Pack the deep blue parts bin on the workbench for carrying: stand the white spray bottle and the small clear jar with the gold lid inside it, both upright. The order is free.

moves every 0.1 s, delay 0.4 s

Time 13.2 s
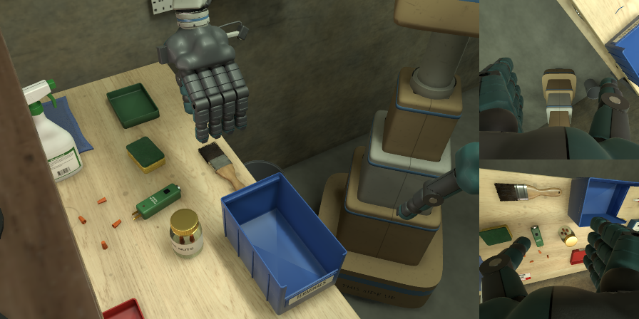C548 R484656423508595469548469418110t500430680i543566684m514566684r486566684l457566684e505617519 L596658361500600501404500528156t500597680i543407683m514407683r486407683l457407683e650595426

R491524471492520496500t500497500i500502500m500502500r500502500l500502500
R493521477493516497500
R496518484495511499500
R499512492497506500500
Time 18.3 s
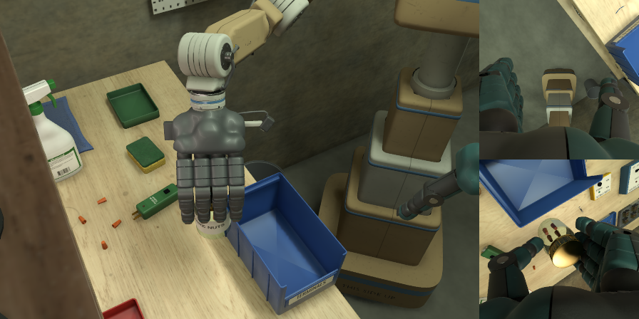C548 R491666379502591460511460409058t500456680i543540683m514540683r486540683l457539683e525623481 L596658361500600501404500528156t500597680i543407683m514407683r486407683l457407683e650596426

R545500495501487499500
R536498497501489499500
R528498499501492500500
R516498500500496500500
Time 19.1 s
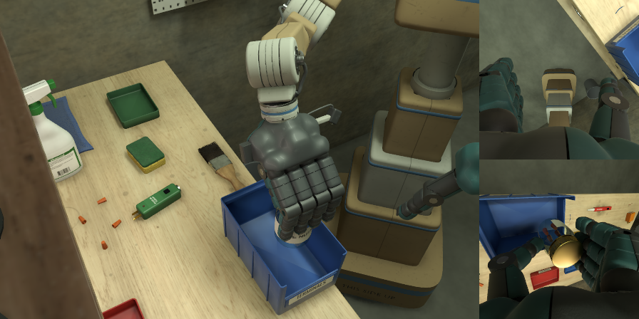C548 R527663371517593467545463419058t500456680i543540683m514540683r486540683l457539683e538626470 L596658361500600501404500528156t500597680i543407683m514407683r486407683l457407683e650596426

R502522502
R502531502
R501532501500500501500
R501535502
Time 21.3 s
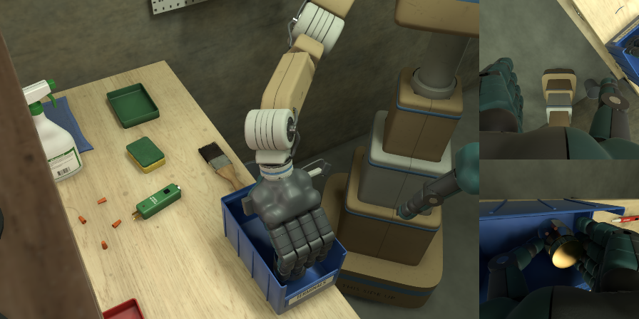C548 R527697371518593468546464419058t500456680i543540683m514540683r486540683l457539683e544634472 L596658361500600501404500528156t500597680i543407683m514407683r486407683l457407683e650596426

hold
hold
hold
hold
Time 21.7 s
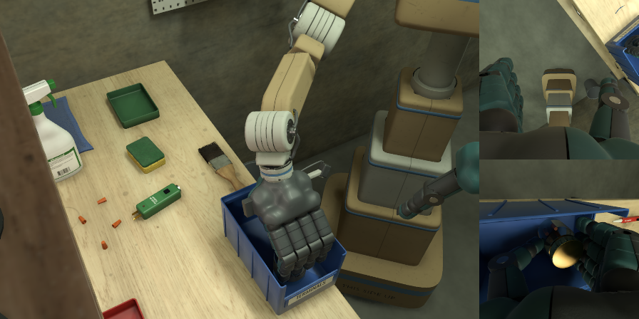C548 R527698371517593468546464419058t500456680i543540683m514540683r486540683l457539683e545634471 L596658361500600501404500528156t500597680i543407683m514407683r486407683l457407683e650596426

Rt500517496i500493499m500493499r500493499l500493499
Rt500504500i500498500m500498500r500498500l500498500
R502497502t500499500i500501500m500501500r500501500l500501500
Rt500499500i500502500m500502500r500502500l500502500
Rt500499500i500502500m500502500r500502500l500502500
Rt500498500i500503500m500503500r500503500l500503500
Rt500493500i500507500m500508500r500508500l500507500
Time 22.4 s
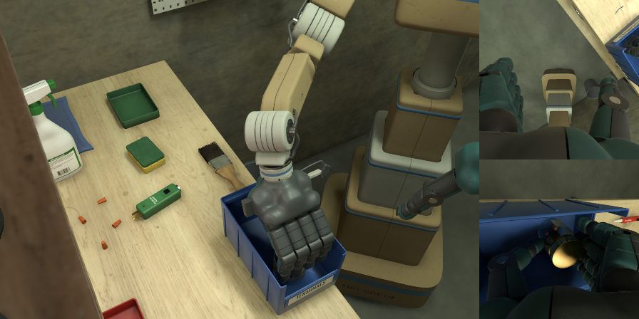C548 R527698371518593468546463419059t500455680i543540683m514540683r486540683l457540683e545634472 L596658361500600501404500528156t500597680i543407683m514407683r486407683l457407683e650596426

Rt500488500i500510500m500513500r500512500l500510500
Rt500490500m500510500r500509500
Rt500494501i500505501m500506501l500505501
Rr500502501
hold
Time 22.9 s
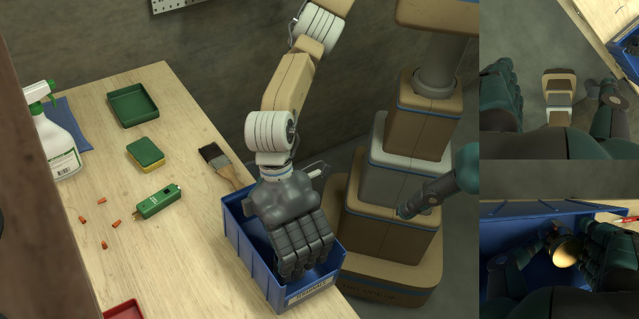C548 R527698371518593468546464419066t500452680i543544683m514544683r486544683l457544683e545634471 L596658361500600501404500528156t500597680i543407683m514407683r486407683l457407683e650596426

hold
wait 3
R503496503
R504495503
hold
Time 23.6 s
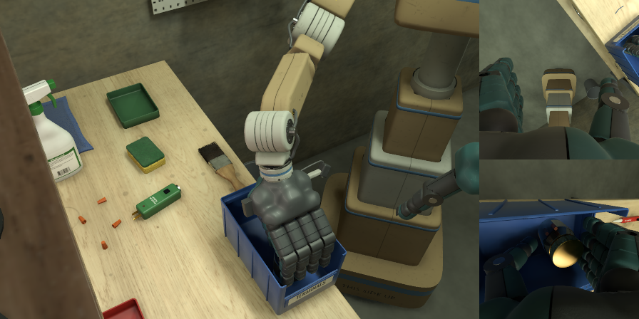C548 R527698371518593468546464419084t500443681i543553684m514553684r486553684l457553684e545634471 L596658361500600501404500528156t500597680i543407683m514407683r486407683l457407683e650596426

hold
hold
R502482502t500504500i500495500m500495500r500495500l500495500
R502466502
R502454504500499502500t500504500
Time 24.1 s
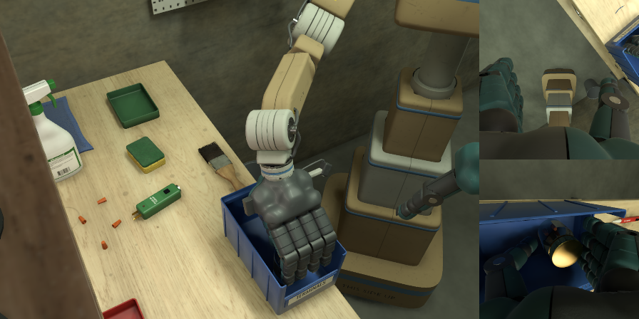C548 R527698371518593468546464419084t500443681i543553684m514553684r486553684l457553684e545634472 L596658361500600501404500528156t500597680i543407683m514407683r486407683l457407683e650596426

R501452507500496503500t500505500i500497500m500497500r500497500l500497500
R492456512502489507500t500502500
R480465518504482511500t500510498i500495499m500495499r500495499l500495499
R474474521506478512500t500501500i500499500m500499500r500499500l500499500
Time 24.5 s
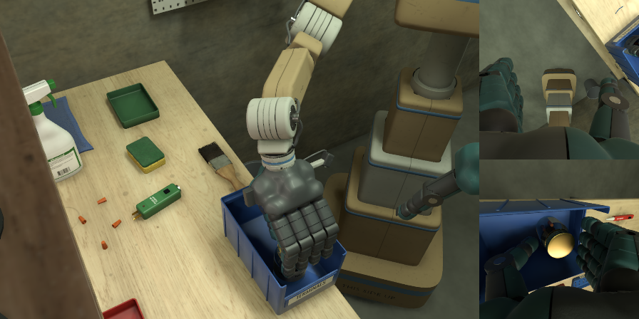C548 R527689371517593468546464419078t500446681i543549684m514549684r486549684l457549684e543634473 L596658361500600501404500528156t500597680i543407683m514407683r486407683l457407683e650596426

R472480523506478512500t500509498i500496499m500496499r500496499l500496499
R472482524506478513500t500499500i500501500m500501500r500501500l500501500
R471483525506477513500
R471484525506477513500
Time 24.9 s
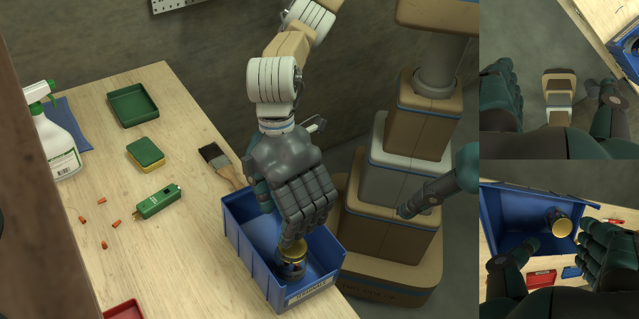C548 R522673377511596474565473429070t500450680i543546683m514546683r486546683l457546683e539630473 L596658361500600501404500528156t500597680i543407683m514407683r486407683l457407683e650596426

R470485526506478513500
R469487527506478513500
R469487526506478513500
R468487526506478513500
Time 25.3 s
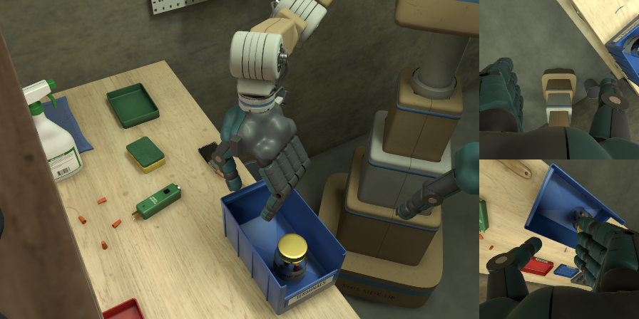C548 R508666387500599484589492455068t500452680i543546683m514546683r486546683l457546683e534626474 L596658361500600501404500528156t500597680i543407683m514407683r486407683l457407683e650596426

R469488527506478513500
R468488527506479513500
R468488527507479513500
R468487527507478513500
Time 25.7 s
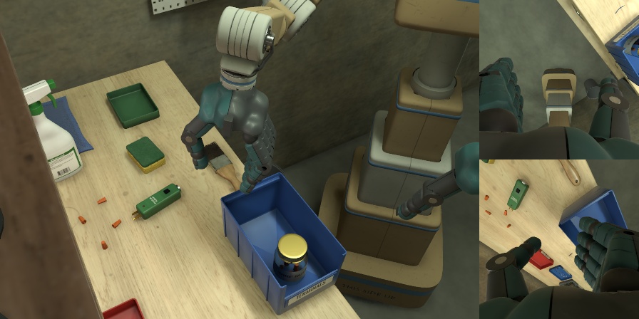C548 R494661398486598490598513487070t500451680i543546683m514546683r486546683l457546683e529625479 L596658361500600501404500528156t500597680i543407683m514407683r486407683l457407683e650596426

R469488527507478513500
R469489527507479513500
R468489527507479513500
R468488526507479513500
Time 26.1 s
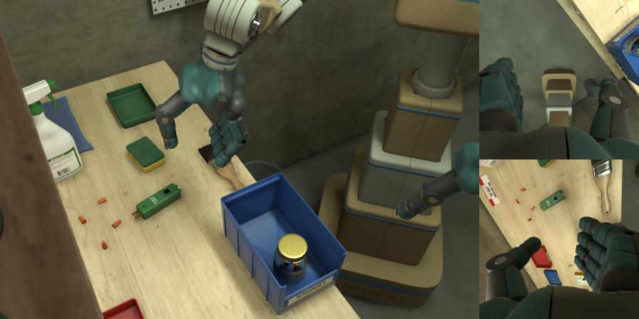C548 R479656410471595492593531522070t500451680i543546683m514546683r486546683l457546683e522626487 L596658361500600501404500528156t500597680i543407683m514407683r486407683l457407683e650596426

R469488526508479513500
R469488526508479513500
R469489526508479513500
R468488526508479513500
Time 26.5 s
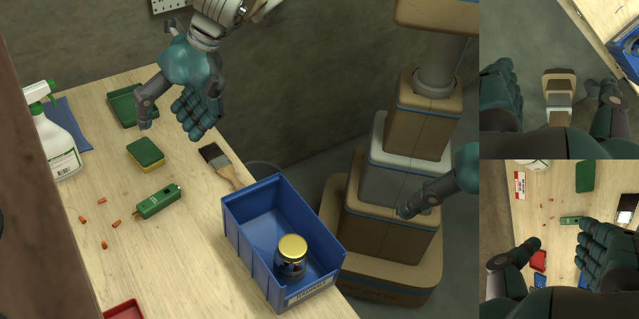C548 R464652421456589489573542554070t500451680i543546683m514546683r486546683l457546683e515626500 L596658361500600501404500528156t500597680i543407683m514407683r486407683l457407683e650596426

R468488526508479513500
R469488525508480513500
R470489524508480513500
R471489523509479513500
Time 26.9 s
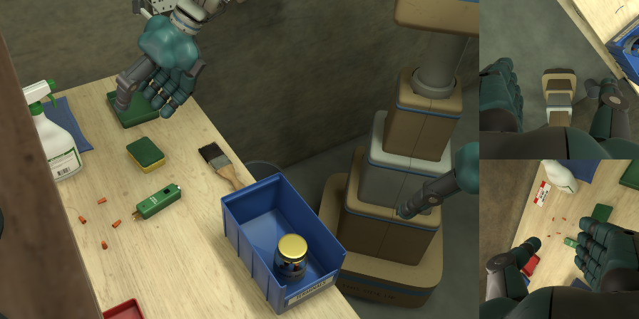C548 R450648431444581484542545579070t500451680i543546683m514546683r486546683l457546683e508623516 L596658361500600501404500528156t500597680i543407683m514407683r486407683l457407683e650596426

R472490523509479514500
R473491523509480514500
R473492523508480514500
R474492522508480514500
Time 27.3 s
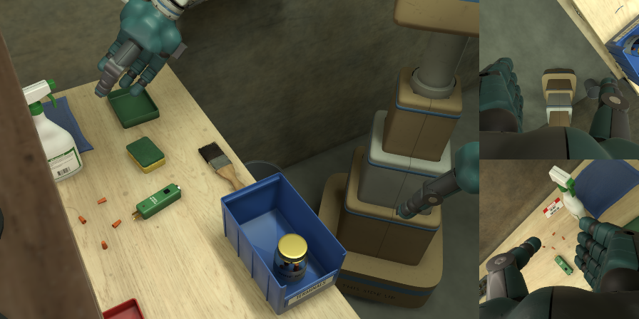C548 R435644441436572474507538592070t500451680i543546683m514546683r486546683l457546683e503613535 L596658361500600501404500528156t500597680i543407683m514407683r486407683l457407683e650596426

R476491522509481514500
R478491520508483514500
R480492518507485513500
R485495512505489510500
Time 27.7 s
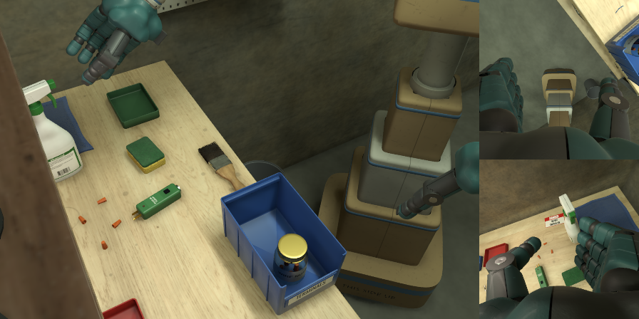C548 R423642450432563463470523593070t500451680i543546683m514546683r486546683l457546683e501599551 L596658361500600501404500528156t500597680i543407683m514407683r486407683l457407683e650596426

R489497507503493507500
R495498505501497504500
hold
R503496503
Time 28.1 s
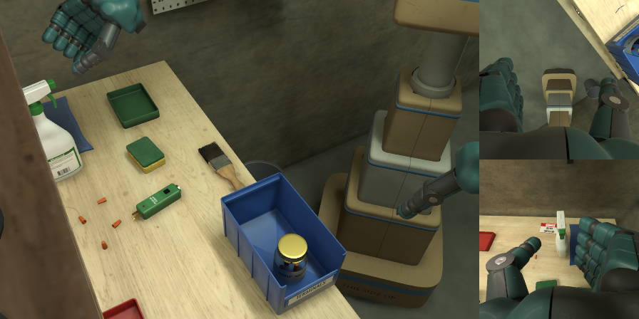C548 R412640457431555452445504583070t500451680i543546683m514546683r486546683l457546683e501587559 L596658361500600501404500528156t500597680i543407683m514407683r486407683l457407683e650596426

hold
R502497502
R496502497
R490508492499501500500 L504498505
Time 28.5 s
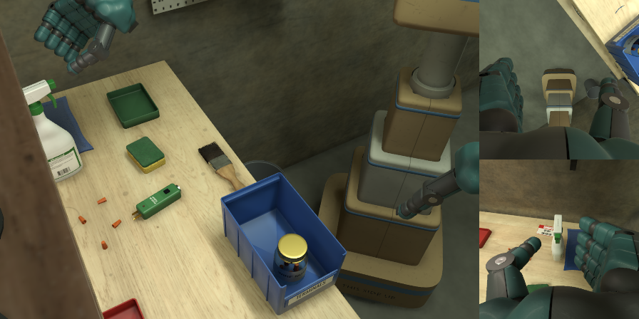C548 R410640457431553450441499581070t500451680i543546683m514546683r486546683l457546683e502588559 L596658361500600501404500528156t500597680i543407683m514407683r486407683l457407683e650596426

R486512487499502499500
R483513485
R483514485
R483514487500501501500
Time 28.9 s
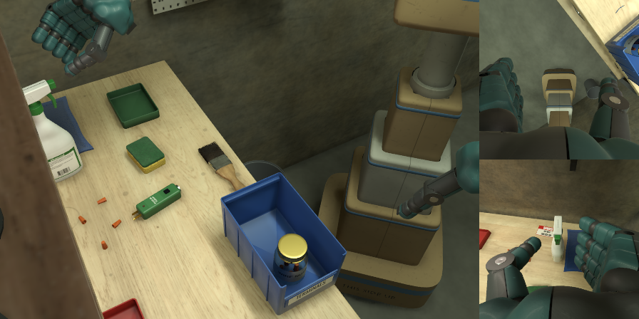C548 R408641456431553450441500581070t500451680i543546683m514546683r486546683l457546683e501591558 L597658361500600501404500528156t500597680i543407683m514407683r486407683l457407683e650596426

R484512489
R485511490
R488508493
R492505495
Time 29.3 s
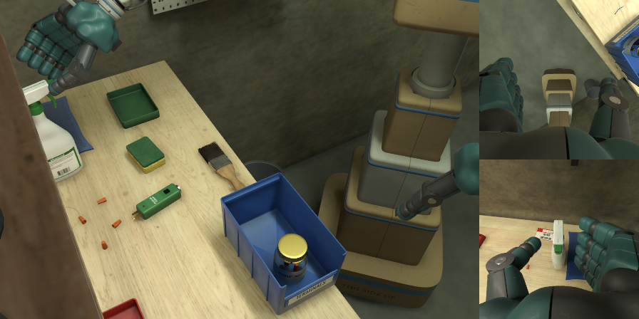C548 R399648448432554451442501581070t500451680i543546683m514546683r486546683l457546683e502608546 L596658360500600501404500528156t500597680i543407683m514407683r486407683l457407683e649594426

R497501499
hold
hold
L506497508499500501500
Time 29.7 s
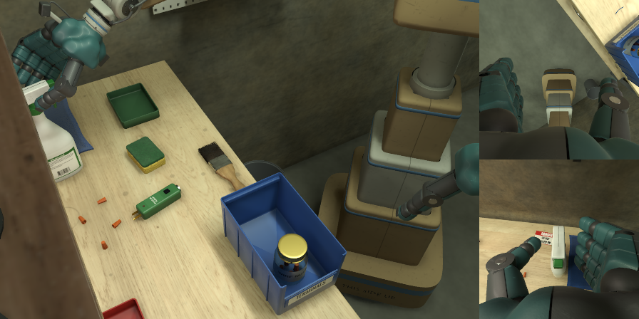C548 R392654443431553451442501581070t500451680i543546683m514546683r486546683l457546683e503614531 L596658360500600501404500528156t500597680i543407683m514407683r486407683l457407683e650594426

hold
hold
hold
Rt500503500i500497500m500497500r500497500l500497500 L505498506
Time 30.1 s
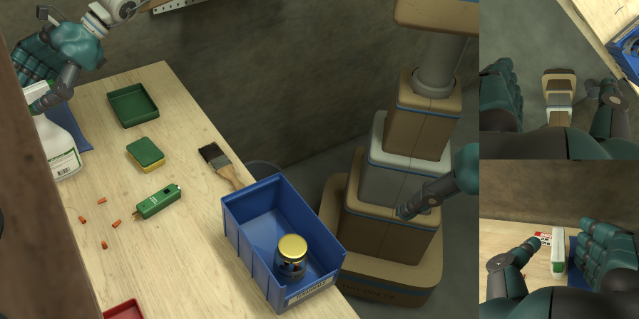C548 R391654442431553451442501582070t500451680i543546683m514546683r486546683l457546683e503615528 L596658360500600500404500528156t500597680i543407683m514407683r486407683l457407683e650594426

Rt500508500i500492500m500492500r500492500l500492500
Rt500512500i500488500m500488500r500488500l500488500
Rt500512500i500488500m500488500r500488500l500488500 L505498506500500500500
Rt500512500i500488500m500488500r500488500l500488500
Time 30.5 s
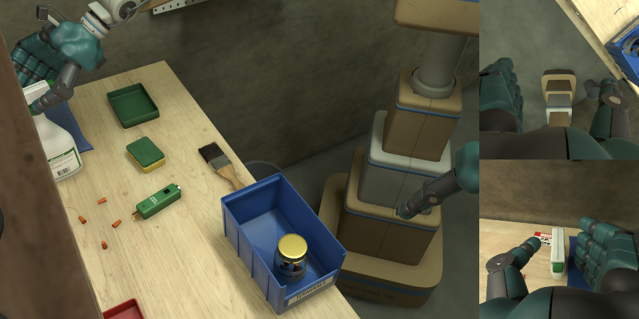C548 R391654442431553451442501582070t500451680i543546683m514546683r486546683l457546683e503615528 L596658361500600500404500528156t500597680i543407683m514407683r486407683l457407683e651598426

Rt500512500i500488500m500488500r500488500l500488500
Rt500512500i500488500m500488500r500488500l500488500
Rt500512500i500488500m500488500r500488500l500488500
Rt500512500i500495500m500495500r500495500l500495500
